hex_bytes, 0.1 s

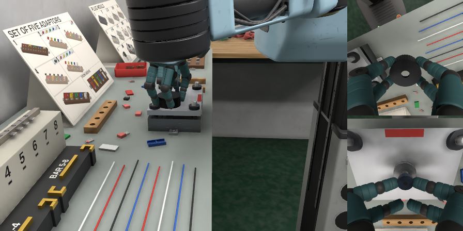R -16 308 924, 1 100 0, -10 0 -99, 16, tips 19 -16 109, 19 17 109, -19 10 105, -19 -10 105. L -15 258 716, -1 100 -1, -49 -1 -87, 32, tips 19 25 130, 19 -23 130, -19 -24 130, -19 24 130. Base. Camera 392, -1 39 92, 100 2 0

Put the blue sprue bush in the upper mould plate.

7FB802832800800800FD9800800800800800800800800800800800800800800800800800800DA5800800800800800800800800800800800800800800800
